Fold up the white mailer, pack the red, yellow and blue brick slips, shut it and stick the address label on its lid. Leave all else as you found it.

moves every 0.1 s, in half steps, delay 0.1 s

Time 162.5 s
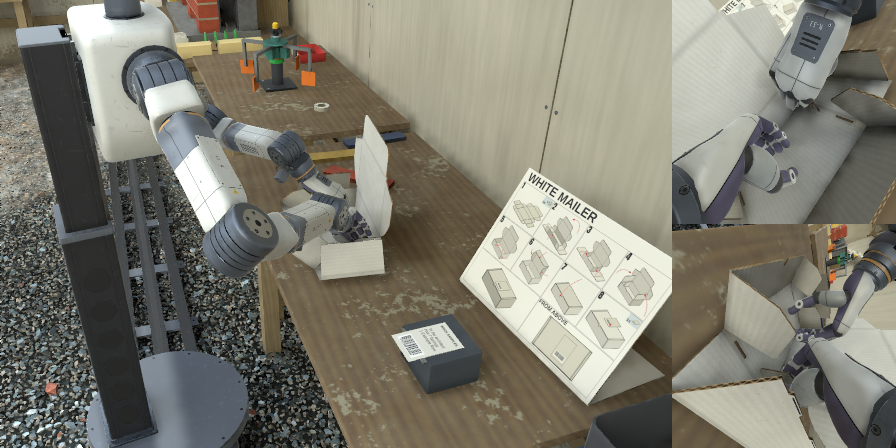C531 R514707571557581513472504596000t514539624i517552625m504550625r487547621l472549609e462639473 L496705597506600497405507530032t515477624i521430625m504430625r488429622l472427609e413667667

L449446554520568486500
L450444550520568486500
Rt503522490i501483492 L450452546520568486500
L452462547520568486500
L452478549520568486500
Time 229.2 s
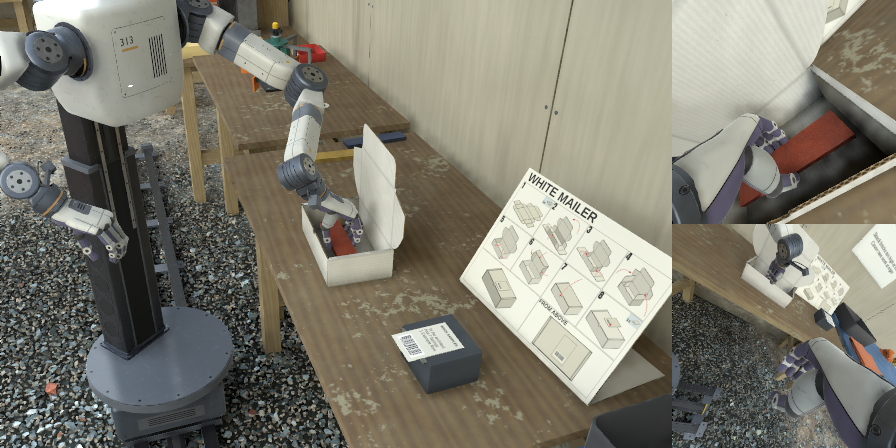C531 R381683528510600501599490510032t515523624i520570626m504570626r488571621l472573609e292582515 L505711582500600500403500476044t514484624i520425625m504425626r487425622l473429609e481638655

hold
hold
hold
L500500500t500482497i500509499m501507499r500503499
Lt501500500i500501500m500501500r500501500
Lt500502500i500498500m500498500r500498500l500498500
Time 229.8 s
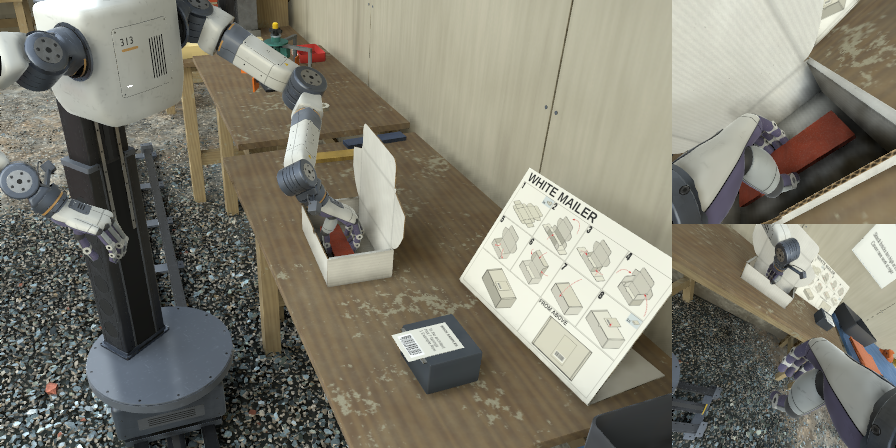C531 R381683528510599501599490511032t515523624i520570626m504570626r488571621l472573609e292582515 L505713581500600500403500476045t515484624i521424625m504424626r487425622l473429609e480639655

Lt500503500i500496500m500496500r500496500l500495500
Lt500509499i500489499m500490499r500489500l500485500
Lt500520499i500481500m500482499r500483500l499477497
Lt500515499i500485500m500484499r500484500l500482497
Lt500507500
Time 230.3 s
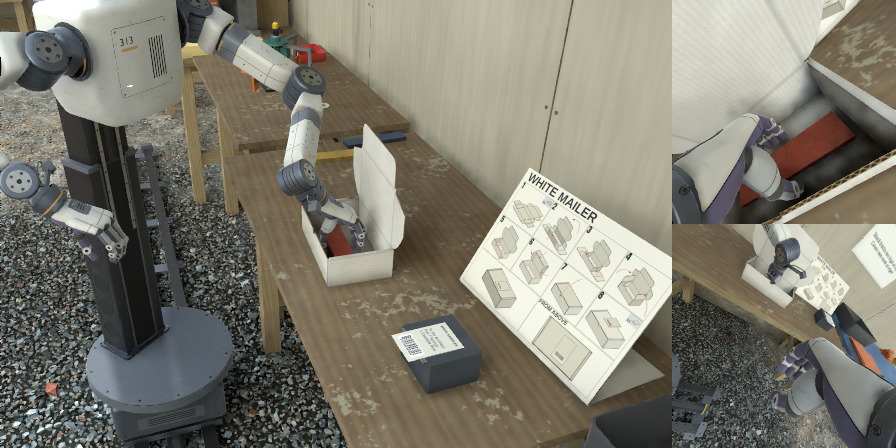C531 R381683528510599501599490511032t515523624i520570626m504570626r488571621l472573609e292582515 L505713581500600500403500476068t515496624i521412625m504413626r487413622l472413609e480639655

Lm500497500
Ll500499500
Lt500499500
hold
L500492500
L500476500
L500456500
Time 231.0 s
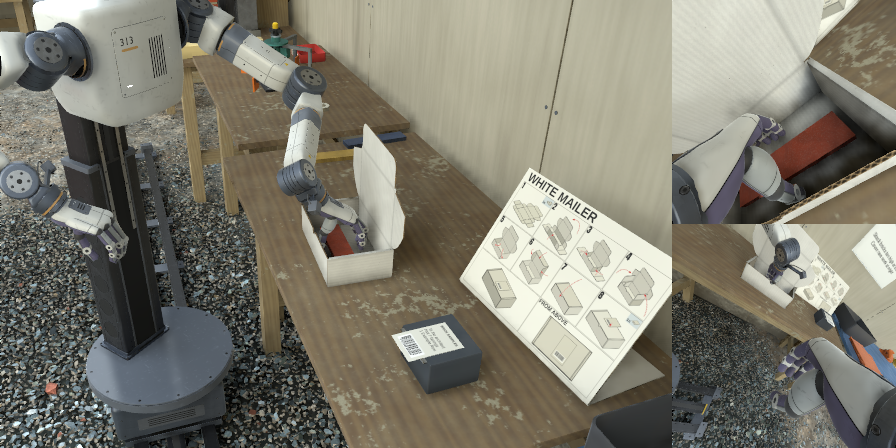C531 R381683528510599501599490511032t515523624i520570626m504570626r488571621l472573609e292582515 L505713582500600500403500476083t515502624i521404625m504404625r487404622l473405607e480639655

L500438500
L500428500e519466510
L500424500e519462508
L494430513500506500500
L483442538500514500500
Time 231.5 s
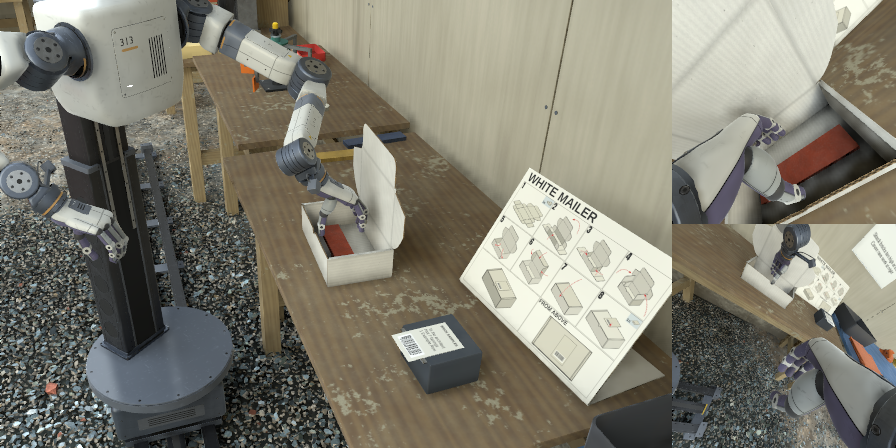C531 R381683528510599501599490511032t515523624i520570626m504570626r488571621l472573609e292582515 L504700582500600500403500476083t515502624i521404625m504404625r487404622l473405607e484632657

L469464571500526500500
L459486604500538500500
L455502628502546500500e502476653
L455510638502548500500e489466662
L462510636500548502500e472456666
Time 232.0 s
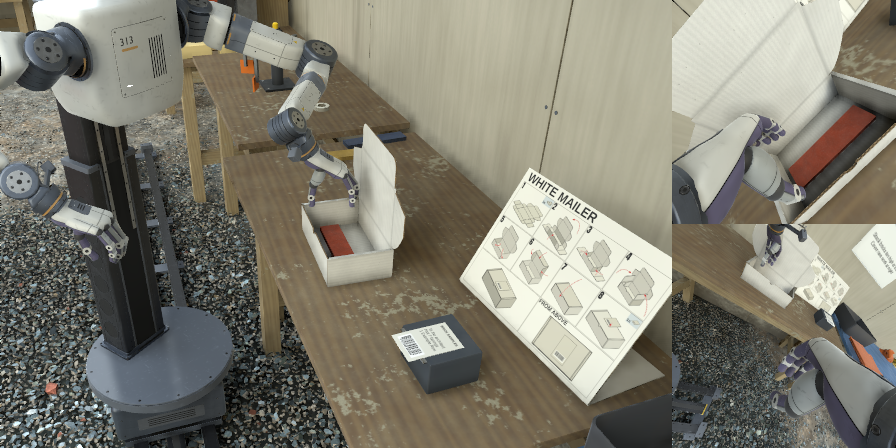C531 R381683528510599501599490511032t515523624i520570626m504570626r488571621l472573609e292582515 L498690601501600500400501500083t515502624i521404625m504404625r487404622l473405607e487627682

L469510639500548502500e453448674
L479508641500548502500e434440669
L489510644500546500500e416430661
L499510645500544500500
L505512644500544500500
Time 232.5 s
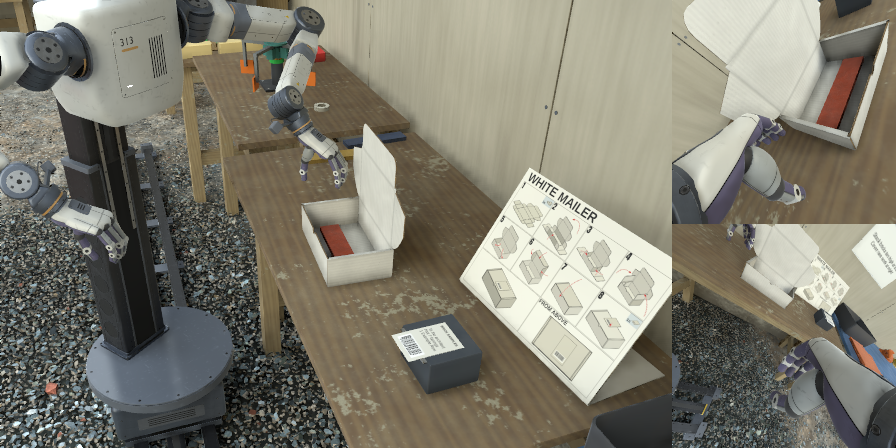C531 R381683528510599501599490511032t515523624i520570626m504570626r488571621l472573609e292582515 L491692635500600500408500540083t515502624i521404625m504404625r487404622l473405607e475614722

L509512642500544502500
L513512643500544502500
L512508620500536502500
L511504580498526500500
L508504549498516500500
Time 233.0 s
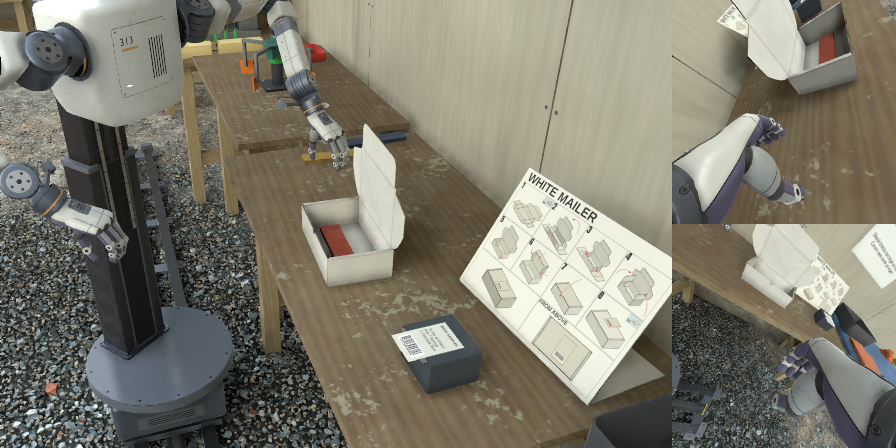C531 R381683528510599501599490511032t515523624i520570626m504570626r488571621l472573609e292582515 L494695669500600500428499569083t515502624i521404625m504404625r487404622l473405607e451597746

L508504537500514500500
L506504537502512500500
L503504539500512500500
L501504538500512500500
L505504541500510498500e507468491
